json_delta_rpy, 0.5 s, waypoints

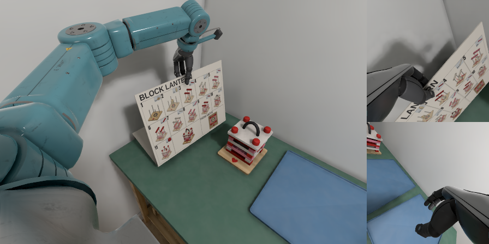R 492 -396 264, 0 0 -100, 98 18 0, 50, tips 15 14 124, 24 79 125, 6 79 125. L 552 465 296, -5 -24 -97, -19 -95 25, 0, tips 15 -43 123, 21 -56 124, 4 -54 125. Base. Head 44 41. Camera 115 59 613, 54 52 -66, 69 -72 0

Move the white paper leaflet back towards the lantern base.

{"right": {"position": {"x": -0.2, "y": -0.1, "z": 0.0}, "thumb": {"thumb_x": 0.1, "thumb_y": -0.2, "thumb_z": 0.0}, "index": {"index_x": -0.1, "index_y": -0.1, "index_z": -0.1}, "middle": {"middle_x": 0.0, "middle_y": 0.1, "middle_z": 0.0}}, "left": {"position": {"x": -170.0, "y": -43.6, "z": -1.7}, "rotation": {"roll": -0.2, "pitch": -0.6, "yaw": -9.9}, "thumb": {"thumb_x": 1.3, "thumb_y": -24.1, "thumb_z": -12.0}, "index": {"index_x": -1.1, "index_y": 16.3, "index_z": -7.5}, "middle": {"middle_x": 0.9, "middle_y": 9.2, "middle_z": -4.7}}, "base": {"forward": 0.0, "left": 0.2, "turn_left": 0.0}}
